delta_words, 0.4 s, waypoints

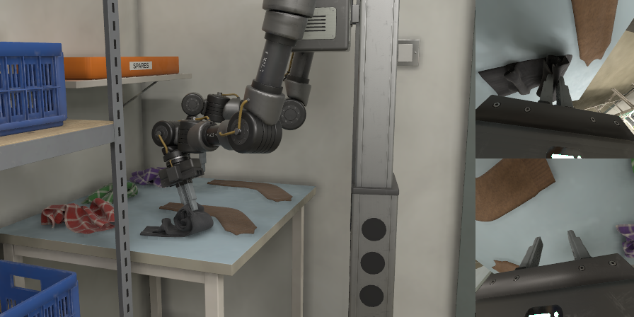R -144 354 1765, 0 100 0, -83 0 56, 50. L -129 392 1420, 28 91 -30, 86 -38 -35, 8. Base. Camera 1236, 0 18 98, 100 1 0

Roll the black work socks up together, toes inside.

R left 1 L left 33 down 19 away 13 tipnear 3 ccw 2 tipright 6 close 1 B500500500
